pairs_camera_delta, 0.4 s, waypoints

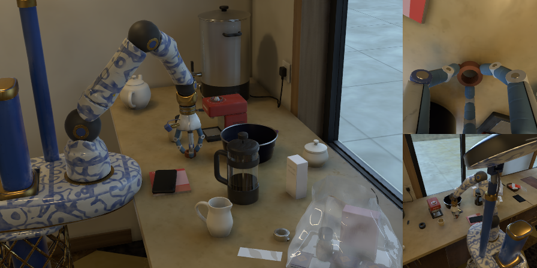R -40 61 1986, 5 93 37, -13 -36 92, 37, tips 0 -27 147, 23 13 146, -23 13 146. Base. Camera 877, -4 -92 -40

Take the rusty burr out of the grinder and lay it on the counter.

position x=+0 y=+11 z=+5 rotation rx=-0.3 ry=-0.1 rz=+0.4 grip=-15 thumb thumb_x=+0 thumb_y=+9 thumb_z=-3 index index_x=-9 index_y=-8 index_z=-4 middle middle_x=+7 middle_y=-6 middle_z=-2 | base forward=+0 left=+0 turn_left=+0.0
